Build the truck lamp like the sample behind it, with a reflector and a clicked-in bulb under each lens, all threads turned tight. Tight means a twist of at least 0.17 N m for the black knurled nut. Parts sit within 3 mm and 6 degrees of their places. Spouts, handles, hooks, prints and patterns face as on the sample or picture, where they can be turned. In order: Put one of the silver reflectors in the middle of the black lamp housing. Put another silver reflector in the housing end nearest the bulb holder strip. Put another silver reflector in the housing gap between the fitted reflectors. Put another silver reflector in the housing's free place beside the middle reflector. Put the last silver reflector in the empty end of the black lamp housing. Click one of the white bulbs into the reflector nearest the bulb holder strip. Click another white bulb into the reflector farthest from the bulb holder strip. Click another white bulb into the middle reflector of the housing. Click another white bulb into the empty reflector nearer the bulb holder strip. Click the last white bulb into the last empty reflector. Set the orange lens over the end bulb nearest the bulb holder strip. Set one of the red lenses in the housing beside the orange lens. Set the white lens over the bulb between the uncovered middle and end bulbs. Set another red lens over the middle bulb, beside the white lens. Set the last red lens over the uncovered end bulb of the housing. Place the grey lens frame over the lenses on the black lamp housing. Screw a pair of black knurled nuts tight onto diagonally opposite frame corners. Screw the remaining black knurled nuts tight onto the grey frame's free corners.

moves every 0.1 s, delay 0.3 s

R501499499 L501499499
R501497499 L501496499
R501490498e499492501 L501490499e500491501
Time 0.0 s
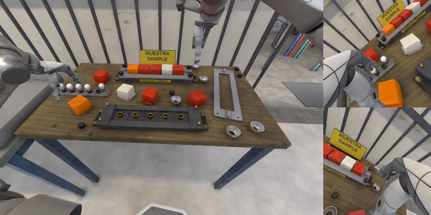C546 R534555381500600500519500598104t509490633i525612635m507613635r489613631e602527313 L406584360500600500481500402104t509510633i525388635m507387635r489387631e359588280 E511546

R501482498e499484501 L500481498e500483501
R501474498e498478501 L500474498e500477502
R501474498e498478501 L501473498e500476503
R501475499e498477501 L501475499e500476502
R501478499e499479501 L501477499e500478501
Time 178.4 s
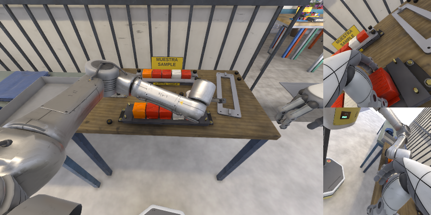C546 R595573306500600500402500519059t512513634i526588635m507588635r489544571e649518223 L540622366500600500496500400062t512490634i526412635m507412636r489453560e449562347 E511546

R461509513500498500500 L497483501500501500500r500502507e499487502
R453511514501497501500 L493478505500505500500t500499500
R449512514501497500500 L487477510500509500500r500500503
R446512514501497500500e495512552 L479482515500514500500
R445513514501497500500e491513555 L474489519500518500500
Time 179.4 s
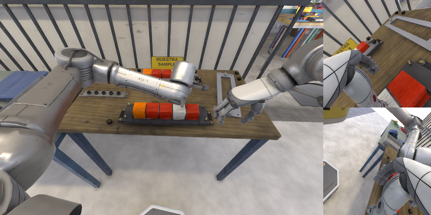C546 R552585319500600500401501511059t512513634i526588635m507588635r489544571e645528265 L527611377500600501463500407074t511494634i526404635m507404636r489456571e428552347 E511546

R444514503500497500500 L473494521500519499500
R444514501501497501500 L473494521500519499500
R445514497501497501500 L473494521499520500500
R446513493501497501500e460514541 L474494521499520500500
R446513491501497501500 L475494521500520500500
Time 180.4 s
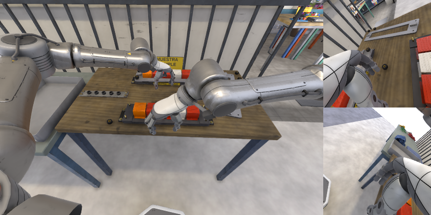C546 R497599318501600499400501501059t512513634i526588635m507588635r489544571e609543310 L501606400500600500411500454074t511494634i526404635m507404636r489456571e406540340 E511546

R486515497500499500500 L476494520500520501500
R495508498 L478497518500519501500
L482501515500516501500
L488508509500511500500
L493512504500506500500
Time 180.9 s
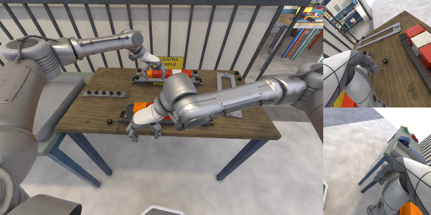C546 R485607316501600499400501498059t512513634i526588635m507588635r489544571e598551317 L489603411500600500401500487074t511494634i526404635m507404636r489456571e410545342 E511546

L497508501e509505503
Le506500502
L501499499501500501500
R501500498
hold
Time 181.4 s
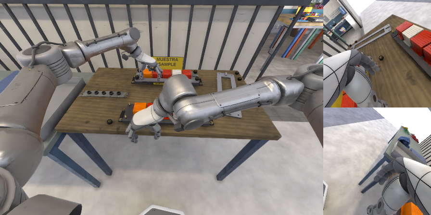C546 R485608316500600500400500498059t512513634i526588635m507588635r489544571e598551316 L485608414501600499400501498074t511494634i526404635m507404636r489456571e414548343 E511546

B503498498
B509493495
B517488491
L504500500 B524483488
R503500501500500501500 B530479484
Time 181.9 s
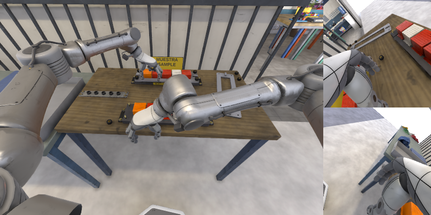C546 R486607316501600500400501498059t512513634i526588635m507588635r489544571e599551317 L485607415500600500400500498074t511494634i526404635m507404636r489456571e415548344 E511546

B536475481
B541471478
B544468476
B548466474
B550464472
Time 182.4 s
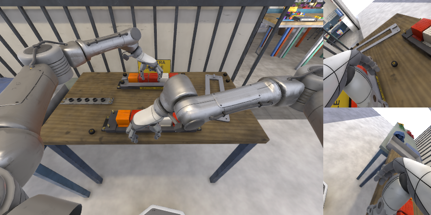C546 R485607316500600500400500498059t512513634i526588635m507588635r489544571e598551317 L485608415500600500400500498074t511494634i526404635m507404636r489456571e415548343 E511546

B552463472
B552462472
R501499498 B552462472
B550464472
B548466473
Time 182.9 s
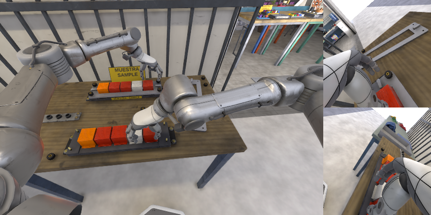C546 R485607316500600500400500498059t512513634i526588635m507588635r489544571e598551316 L485608415500600500400500498074t511494634i526404635m507404636r489456571e414548343 E511546

B545468475
B540471478
B535475481
B530479484
B524483487
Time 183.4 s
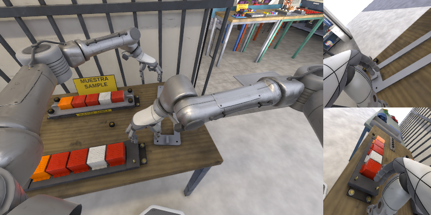C546 R485607316500600500400500498059t512513634i526588635m507588635r489544571e597551316 L484608414500600500400500498074t511494634i526404635m507404636r489456571e413548342 E511546

B517488491
B510493495
hold
hold
hold
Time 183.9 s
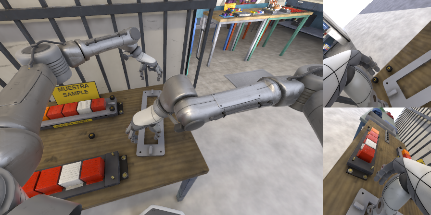C546 R485607315500600500400500498059t512513634i526588635m507588635r489544571e597551316 L484608414500600500400500498074t511494634i526404635m507404636r489456571e413548342 E511546

hold
hold
hold
hold
R500499498
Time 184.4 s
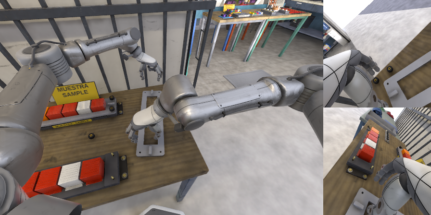C546 R485607316500600500400500498059t512513634i526588635m507588635r489544571e598551317 L485608415500600500400500498074t511494634i526404635m507404636r489456571e414548343 E511546

hold
hold
hold
E513502
E540505
E575508
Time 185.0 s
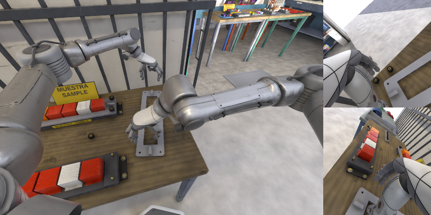C546 R485607316500600500400500498059t512513634i526588635m507588635r489544571e598551316 L485608415500600500400500498074t511494634i526404635m507404636r489456571e414548343 E511546

E606512
E627514
E631515
E618513
E590510
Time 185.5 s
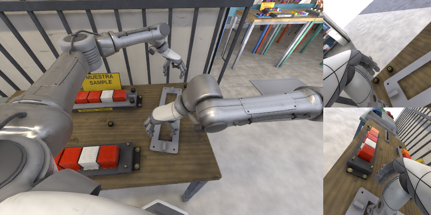C548 R511607317500600500404500528059t512513634i526588635m507588635r489544571e619551283 L540607411500600500404500528074t511494634i526404635m507404636r489456571e451547364 E528548

E554506
hold
hold
hold
hold
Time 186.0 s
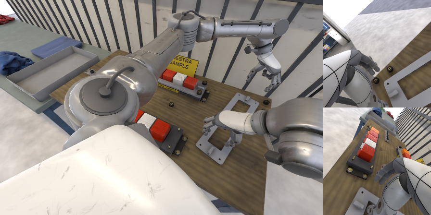C551 R551606301500600500430500571059t512513634i526588635m507588635r489544571e628550219 L622606369500600500430500571074t511494634i526404635m507404636r489456571e522546371 E557551

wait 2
R500505498t500503500i500498500m500497500 L499505498t500498500i499502500m500502500
R500512498t501506500i500494500m500494500 L500512498t501495500i499506500m500506500
R501521498t501509500i500491500m500491500 L501520498t501492500i500509500m500509500
R501526498t502510500i500489500m500490500 L501525498t502490500i500511500m500511500
R501529497t502509500i500495500m500495500 L501528498t502490500i500511500m500511500
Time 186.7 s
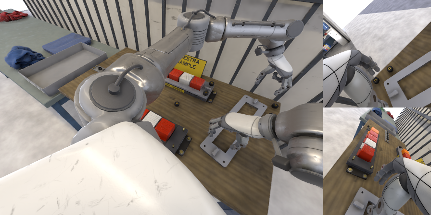C551 R552607300500600500431500573057t513514634i526587635m507587635r489544571e628552217 L625608366500600500431500573072t511493634i526405635m507405636r489456571e525548371 E558552

R501528497t500503500i500495500m500495500 L500528498t502490500i500511500m500511500
R500522498t500503500i500497500m500497500 L500522497t502491500i500505500m500506500
R500516498t500501500i500499500m500498500 L500515498t501492500i500505500m500506500
Rt500506499i500497500m500497499r500500498 L500506498t500497500i500504500e507503495
R500502498t500501500i500499500m500499500r500500501 L499501498t500497500
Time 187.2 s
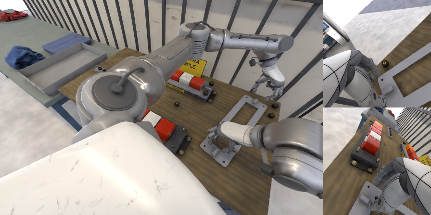C551 R553621299500600500431500573034t514525634i526576635m507576635r489544571e627563215 L626621366500600500431500573041t514479634i526422635m507422636r489456571e526556369 E558552

Rt500502500i500498500m500498500r500500501 Lt500497499i500503499m500503499
R499500499t500499500i500501500m500501500r500500501 Lt500499500i500501500m500501500
Rt500499500
Lm500499500
L500498498
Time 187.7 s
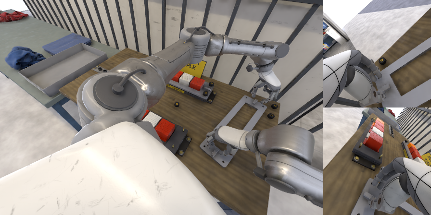C551 R553625299500600500431500573028t515529634i526573635m507573635r489544572e627565215 L626625366500600500431500573029t515472634i525427635m507427635r489456571e527557368 E558552

R500498498
hold
Ri500499500
L500499498
hold
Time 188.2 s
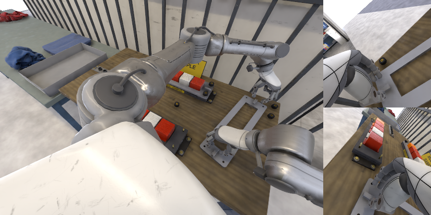C551 R553625299500600500431500573030t515528634i526574635m507574635r489544571e627565215 L626625366500600500431500573030t515473634i526427635m507426635r489456571e527557368 E558552

R500503499 L499502498
R500509499 L499508498
R500514499 L499513498
R500515499 L499515499
R500512499 L499511499
L499505498
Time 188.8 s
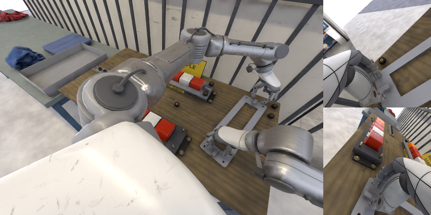C551 R553627299500600500431500573030t515528634i526573635m507574635r489544571e626567214 L626627366500600500431500573030t515473634i526427635m507426635r489456571e528559368 E558552

hold
Lt500499500
hold
Rt500501500i500498500m500498500 Lt500497500i500503500m500502500
Rt501504500i500495500m500496500 Lt501495500i500505500m500505500
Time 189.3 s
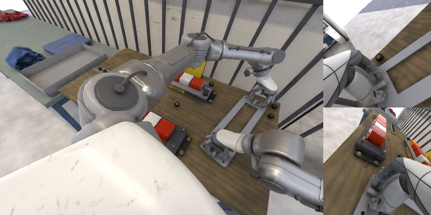C551 R554631299500600500431500573030t515528634i526573635m507574635r489544571e626570214 L626631366500600500431500573030t515473634i526427635m507426635r489456571e528561367 E558552

Ri500495500m500496500 Li500505500
Rt501504500i500495500m500496500 Lt501495500i500505500m500505500
Rt500503500i500495500m500496500 Lt501496500i500505500m500505500
Rt500503500i500495500m500496500 Lt501496500i500506500m500505500
Rt500503500i500495500m500495500 Lt501496500i500506500m500505500
Rt500503500i500495500m500495500 Lt501495500i500500499m500505500
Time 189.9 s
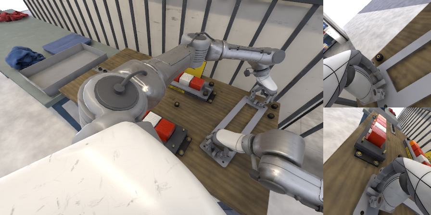C551 R554631299500600500431500573020t516532634i526567635m507569635r489544571e626570214 L626631366500600500431500573019t515468634i526433636m507432635r489456571e528561367 E558552

R499500499t500503500i500495500m500495500 Li500498500m500505500
Rt500499500i500499499m500495500 Lt500498499i500502499m500501499
Ri500500499m500495500 Lt501485495i498510498m499507496r500500499
Rt500502500i499497500m500499500 Lt503472489i497516495m499513493r500500497
Rt502517495i498491498m499495497r500500498 Lt504466484i497518493m499517491
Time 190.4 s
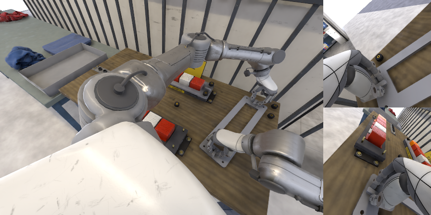C551 R553631299500600500431500573011t516535634i526561636m507562635r489544571e626570214 L626631366500600500431500573011t516464635i526436635m507438636r489456571e528561367 E558552

Rt503530489i497485495m499489494r500500497 Lt504467485m499516492r500500497
R500497499t504535484i496482491m499485491r500500497 L499497498t504466485i496517493r500500497
R500491499t504534485r500500497 L499491498t504466485r500500497
R499482499t504534485i496481492m497485492r500500497 L499482499t504466485r500500497
R499471498t504534485r500500497 L498470499t504467484r500499497e500484503
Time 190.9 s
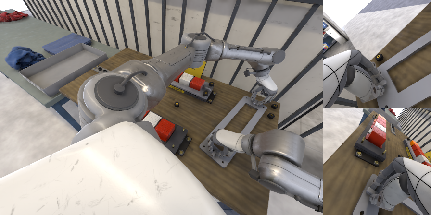C551 R553631299500600500431500573007t516536634i526559636m507560635r489544569e626570214 L626631366500600500431500573007t516462634i527440635m509439635r489456567e528561367 E558552

R498463497500498500500t504534484i495482492r500500497 L493461501500498500500t504467484i497518492r500499497e494478507
R496459495500494500500t504535484r500501497 L484457508500495500500t504467484r500499497e480475513
R493459494500490500500t505536484r500501497 L472458514500491500500t504467484m498516491r500499498
R492468491500487500500t505536484r500501497 L460468519500488500500t504467485
R492475491500485500500t505536484r500501498 L453475523500485500500t504467485r500498499
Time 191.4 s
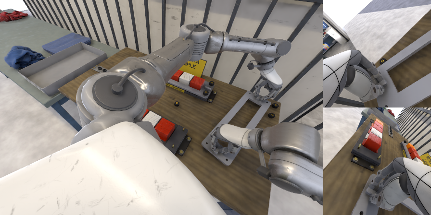C551 R553618299500600500431500572007t516535634i529557635m504558634r489544564e628558215 L624618366500600500430500571007t517462634i525439636m508439635r489455562e522551372 E558552

R493485492500484500500t505536484 L448485523500484500500t504467484
R494491493499483500500t505536484i493482492r500502499 L447491522499484501500t504467484m495516491e444483512
R495495494499483500500t505536484 L447495520499485501500t504467484e448484508
R495497496500483500500t505536484 L448497518500485500500t504467484e448484504
R495500497500483500500t505536484i490483491 L446499517500485500500t504467485
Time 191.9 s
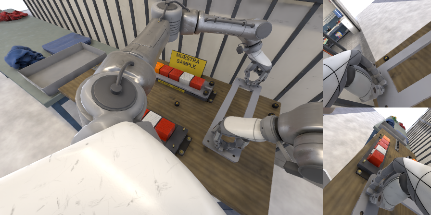C551 R550605295500600500415500553007t516535634i529558635m504558634r489545561e628544217 L603605378501600501415500552006t516462634i526440635m511439635r489453560e494539382 E558552

R496500498500483500500t505537484i490482491m501488493 L445498516500485500500t504467485
R497499500500483500500t505536484 L445498515500484500500t504467485
R498499501500483500500t505536483i496481491 L445499513500484501500t504467485
R498499503500484500500t505536484i498482492m501486493e494503517 L444499511499484501500t504467485
R498500505500484500500t504536484 L444499509499485500500t504467485
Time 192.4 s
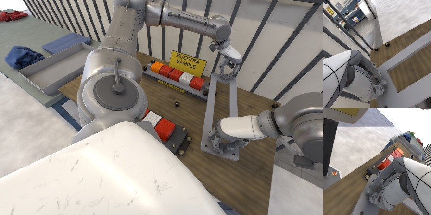C551 R548604294500600500404500527007t516535634i524558635m505558634r489547560e626544222 L575604388501600500404501526007t517462634i526439635m508439635r489453560e464532381 E558552

R498500507500484500500t504536484i504483493m500487493 L444499508500485500500t504467485
R498500508500484500500t503535484 L444499507500484501500t504467485
R498500509500485500500t503535484i500482492 L444499505500484501500t504467485
R498500510500485499500t503535484i497481491 L445499503500485500500t504467485
R498499512500484499500t503535484 L445499502500485500500t504467485
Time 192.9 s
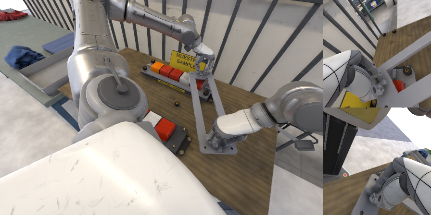C551 R547604296500600500400500498007t516536634i523559636m507559635r489547560e623547231 L547604395501600500400501498007t517462634i526439635m508439635r489453560e439523372 E558552

R497499514500484500500t503535484 L445499501500484501500t504467485
R497499515500484500500t502535484 L445499499500484501500t504467485m497516492e471482470
R497499516500484499500t502535484 L446499498500484500500t504467485e473484469
R496499517501484499500t502535484 L447499496500485500500t504467485e474486468
R495500518501484500500t502535485 L447500495500485501500t504467485m502515492
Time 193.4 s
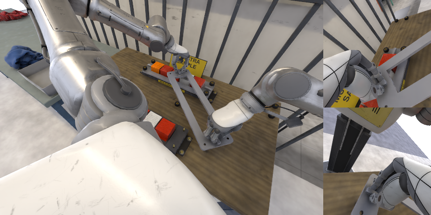C551 R546604303499600500405499470007t516536634i525558636m507559635r489547560e616549243 L518604397500600500405500469007t517462634i526439635m508439635r489453560e420512357 E558552

R494500519500484500500t502535485 L449499494500485501500t504467485
R495499519500485499500t502535485 L454499494500485500500t504467484m501515492
R495499516500488499500t502535484e477494522 L464499494499488500500t504467485
R496499511501492499500t502535484e483495515 L475499495499492500500t504467485m497516492
R498499504501496499500t502535484 L488499496t504467485
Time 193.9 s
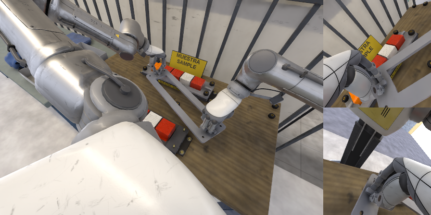C551 R544604313499600499417499445007t516536634i525558636m507559635r489547560e604550256 L491604396500600500417500445007t516462634i526440635m509440635r489453560e406506338 E558552

Rt502535484 L497499497500499501500t504467485
Rt502535484i497482492 Lt504467485
R500499499t502535484 L500499499t504467485
Rt502535484 Lt504467485 B500499502
Rt502536484m499488494 Lt504467485 B497496513
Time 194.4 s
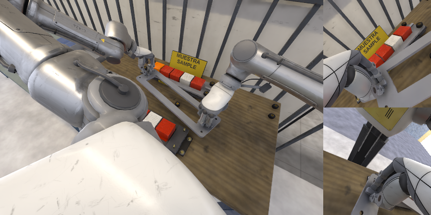C551 R543604317500600500422500437007t516536634i525558636m507559635r489547560e600549260 L482604394500600500423500436007t516462634i526440635m508439635r489453560e403506333 E558552

Rt502536484 Lt504467485 B493490530
Rt502536484i491484492m499489494 Lt504467485 B490483547
Rt503536484 Lt504467485 B488478559
Rt503536484i491483492 Lt504467485 B487476566
Rt503536484 Lt504467485 B487477564
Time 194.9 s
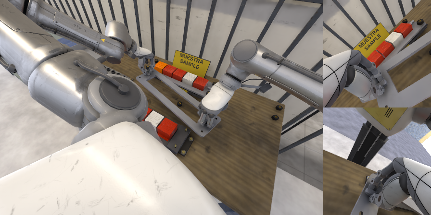C551 R543605317500600500422500438006t516535634i530556635m507558635r489547560e599548260 L482605394500600499423499437007t516462634i526440635m508440635r489453560e400506329 E558552

Rt503536484 Lt504467485 B489480556
R501500501500499500500t503536484i502482492 Lt504467485m497516491 B492485541
Rt502536484 Lt504467485 B495492523
Rt502536484 Lt504467485
Rt502535484 Lt504467485m498515492
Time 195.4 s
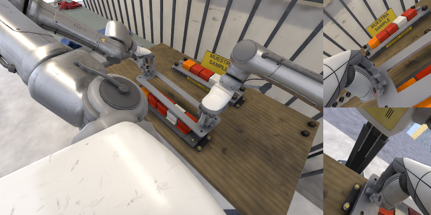C551 R544604318500600500423500437007t516535634i519558635m507559635r489547560e600549262 L482604395500600500423500437007t516462634i526440635m508439635r489453560e403506333 E558552

R499499499t502535484 Lt504467485
Rt502535484 Lt504467485
R499498496t501535484 Lt504467485
Rt501535484 Lt504467485m502514493
Rt501535484 Lt503467485
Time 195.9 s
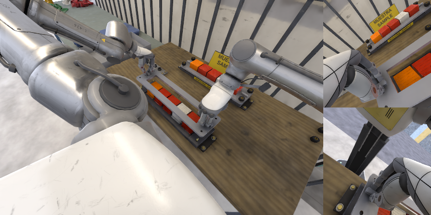C551 R543605317500600500423500437007t516536634i524558636m507559635r489547560e600549260 L482605394500600499423500437007t516462634i525440635m504439635r489453560e403506333 E558552

Rt501535484 Lt503467485m501515492
Rt501535484 Lt503467485
Rt501535484 Lt503467485
R499500498t501535484 L499500498t503467485
R499505498t501535484 L499505498t503467485m497516491
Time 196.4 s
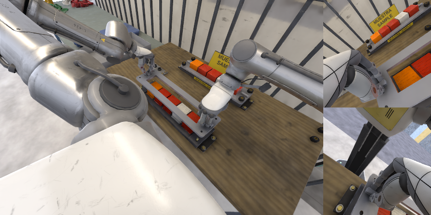C551 R543604317500600500423500437007t516536634i524558636m507559635r489547560e600549260 L482604394500600500423500437007t516462634i526440635m509439635r489453560e403506333 E558552

R499511499t501535484 L499510499t503467485
R499514499t501535484 L499513499t503467485
R499512499t501535484 L500512499t503467485
R500506498t500535484 L500507498t503467485m495516491
R500501498t500535484 Lt504467485
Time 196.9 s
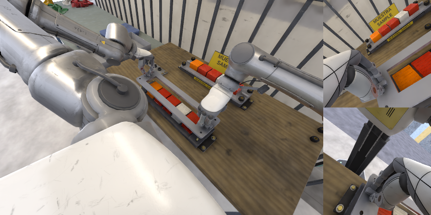C551 R543608318500600500423500437007t516536634i524558636m507559635r489547560e600551260 L482607395500600500423500436006t516462634i526440635m511440635r489453560e402510335 E558552

Rt500535484 Lt504467485
Rt500535484i497483492 Lt504467485
Rt500535484 Lt504467485
Rt500535484i498482492 Lt504467485
R500500499t500535484i500481491 L500500498t504467485
